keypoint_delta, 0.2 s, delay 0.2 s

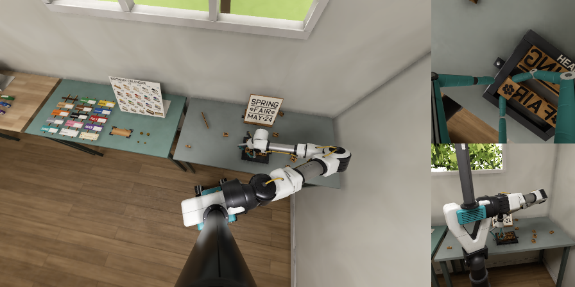R 232 1098 367, -15 99 1, 98 15 -9, 43, tips 0 -26 171, 26 13 173, -25 13 173. Base. Camera 1122, 0 93 36, 100 1 0

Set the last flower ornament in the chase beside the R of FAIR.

R504505500514502498484498501t500500500i496500499m504499499
